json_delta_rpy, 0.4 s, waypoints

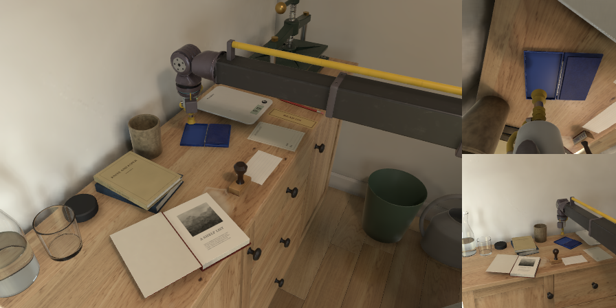R 767 -688 851, 0 0 -100, -100 7 0, 40. Camera 917 245 1465, -22 -76 -61, -96 27 0

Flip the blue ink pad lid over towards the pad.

{"arm": {"position": {"x": 10.4, "y": -9.5, "z": -53.3}, "rotation": {"roll": 0.0, "pitch": 0.0, "yaw": -0.1}, "grip": 0.00}}
